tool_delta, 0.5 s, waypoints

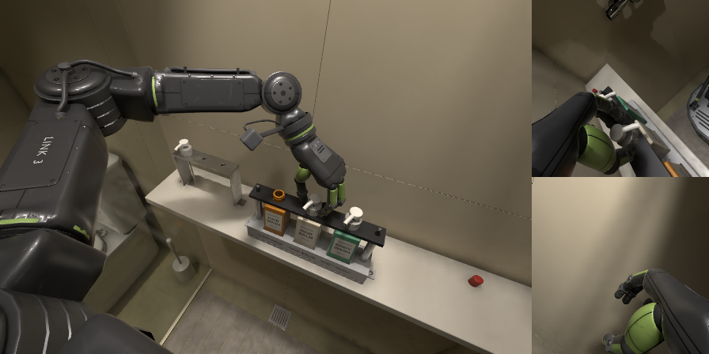R 324 -154 223, 7 96 26, 25 -26 93, 52, tips 15 13 124, 24 81 126, 6 80 125, -10 40 66, -21 39 59. L 98 371 311, 1 100 0, -80 1 59, 23, tips 18 -28 124, 25 -69 125, 5 -64 124, -10 -43 56, -22 -42 51. Base. Head 25 44. Camera 536, 0 69 72, 100 0 0

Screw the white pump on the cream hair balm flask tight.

R500500500500500500501t500500500m500500500l499500500 L500500500500500501517t498509500i499494500m501490500r500502506l500502505 B500500500 E499500
